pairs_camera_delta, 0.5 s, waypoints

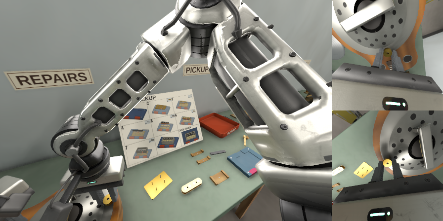R -155 231 294, 0 89 45, -98 9 -17, 24. L -314 265 227, 0 89 45, -19 44 -88, 23. Base. Camera 441, 0 -89 -45

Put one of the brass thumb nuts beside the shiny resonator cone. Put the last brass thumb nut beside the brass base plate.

R: position x=+1 y=+0 z=+0 rotation rx=+0.0 ry=-60.6 rz=-30.4 grip=-23 | L: position x=+0 y=+0 z=+0 rotation rx=+0.0 ry=-60.9 rz=-30.6 grip=-23 | base forward=+0 left=+0 turn_left=+0.0
